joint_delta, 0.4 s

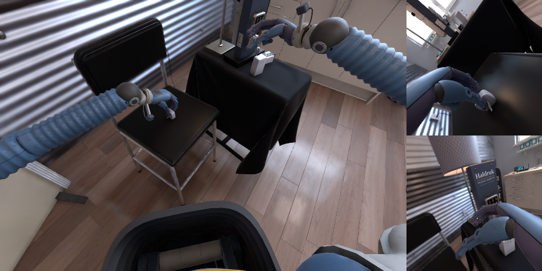R joints 53 73 -37 123 57 -35 94, 725 -307 967, 35 80 -48, 93 -35 10, 71, tips 15 -2 142, 24 84 142, 6 85 142, -9 32 70. L joints 64 40 -69 107 56 -44 4, 731 24 652, 19 -16 -97, -49 84 -24, 19, tips 15 -27 145, 24 -62 143, 6 -60 143, -10 -36 58. Torso joints 221. Camera 143 -17 1250, 57 -13 -81, -18 -98 3

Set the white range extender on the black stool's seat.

R501499500499501499499501t500500500i500500500m500500500r500500500 L500499500498501499499485t501495500i500504499m500504499r500500500
